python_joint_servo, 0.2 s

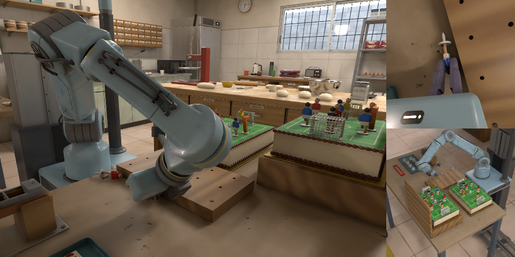R joints 33 49 41 86 -61 119 -21, 510 -81 23, -64 7 -77, 11 99 0, 10. Torso joints 435. Base. Camera 864 -382 286, -62 73 -27, 76 65 1
arm.servo_j([0.578, 0.853, 0.712, 1.495, -1.061, 2.072, -0.359])
arm.gripper.move(0.010)
torso.move(0.435)
base.move(0.000, 0.000, 0.000)

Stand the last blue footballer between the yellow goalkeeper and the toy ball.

arm.servo_j([0.568, 0.824, 0.703, 1.478, -1.070, 2.127, -0.390])
arm.gripper.move(0.000)
